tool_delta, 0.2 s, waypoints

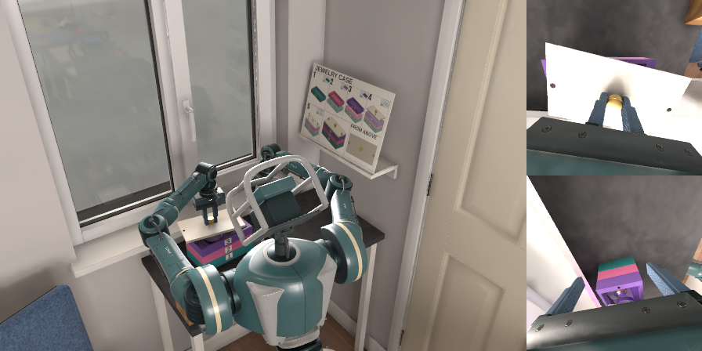R -38 1076 1570, -22 96 -16, 58 0 -81, 110. L -220 1068 1437, -1 100 0, -91 -1 -41, 25. Base. Camera 1240, -1 52 85, 100 2 0

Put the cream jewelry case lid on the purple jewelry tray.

R500500500 L496484502500500486475 B500500500
